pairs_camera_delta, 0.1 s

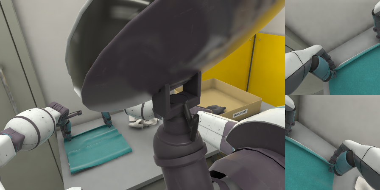R -206 170 1253, 8 90 43, -47 -35 81, 4, tips 21 43 154, 30 69 156, 5 66 155. L -415 233 1164, 8 89 44, 48 35 -80, 4, tips 22 -43 153, 30 -69 155, 5 -65 156. Base. Camera 704, -8 -90 -44

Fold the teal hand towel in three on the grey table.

R: position x=+1 y=+3 z=+2 rotation rx=+0.0 ry=+0.1 rz=-0.1 grip=-4 thumb thumb_x=+0 thumb_y=+8 thumb_z=-3 index index_x=+0 index_y=-9 index_z=-3 middle middle_x=+0 middle_y=-5 middle_z=-2 | L: position x=+0 y=+2 z=+1 rotation rx=-0.1 ry=+0.0 rz=-0.1 grip=-4 thumb thumb_x=+2 thumb_y=-26 thumb_z=-9 index index_x=-1 index_y=+20 index_z=-7 middle middle_x=+1 middle_y=+8 middle_z=-5 | base forward=+0 left=+0 turn_left=+0.0
